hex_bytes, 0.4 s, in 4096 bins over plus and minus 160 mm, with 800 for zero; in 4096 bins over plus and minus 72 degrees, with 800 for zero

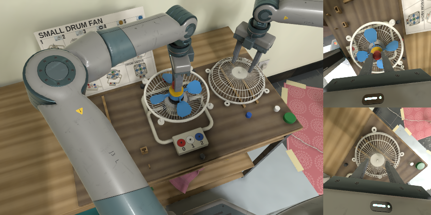R 307 723 630, 0 100 0, 75 0 -66, 64. L 37 662 491, 0 100 0, -16 0 99, 30. Base. Camera 849, -2 86 51, 100 2 0

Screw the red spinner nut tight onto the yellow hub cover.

8008008008008008007F37F4801891800800800FF8800800800
